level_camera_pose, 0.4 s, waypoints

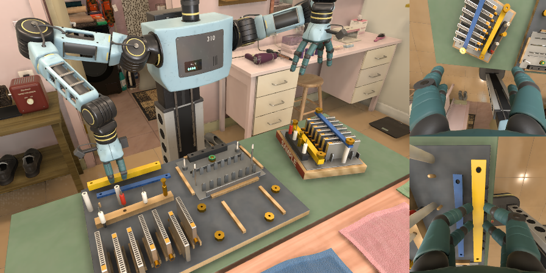R -286 555 628, 0 100 0, -45 0 89, 14, tips 19 -14 130, 19 16 131, -19 15 131, -19 -14 131. L 342 315 874, 0 100 0, -85 0 -53, 112, tips 19 66 131, 19 -66 131, -19 -66 131, -19 66 131. Base. Camera 607, -2 56 83, 100 3 0
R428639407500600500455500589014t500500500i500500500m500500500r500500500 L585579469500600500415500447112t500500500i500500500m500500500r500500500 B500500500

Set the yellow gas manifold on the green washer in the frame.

R430622408500600500448500586000t500514494i500477489m500478490r500522490
